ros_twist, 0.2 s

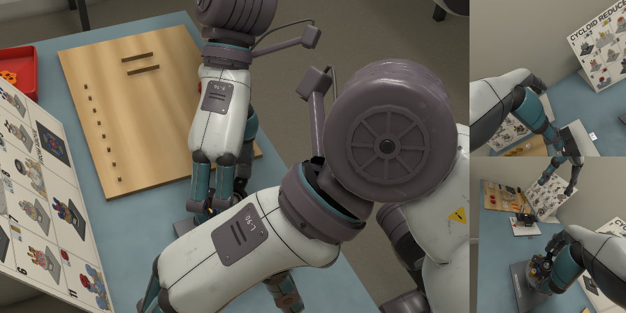R 625 33 923, -3 12 -99, 68 73 6, 77, tips 22 9 153, 34 107 155, 9 106 154. L 734 276 1047, 0 0 -100, -100 0 0, 119, tips 22 14 152, 30 -130 154, 6 -130 154. Camera 824 529 1538, -27 -65 -72, -93 37 1

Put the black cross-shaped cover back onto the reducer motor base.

right_twist: {linear: {x: 0.001, y: 0.000, z: -0.005}, angular: {x: -0.02, y: -0.04, z: -0.05}}
right_gripper: {position: 0.062}
right_thumb: {thumb_x: 0.000, thumb_y: 0.000, thumb_z: 0.000}
right_index: {index_x: 0.000, index_y: 0.000, index_z: 0.000}
right_middle: {middle_x: 0.000, middle_y: 0.000, middle_z: 0.000}
left_twist: {linear: {x: 0.000, y: 0.000, z: 0.000}, angular: {x: 0.00, y: 0.00, z: 0.00}}
left_gripper: {position: 0.119}
left_thumb: {thumb_x: 0.000, thumb_y: 0.000, thumb_z: 0.000}
left_index: {index_x: 0.000, index_y: 0.000, index_z: 0.000}
left_middle: {middle_x: 0.000, middle_y: 0.000, middle_z: 0.000}
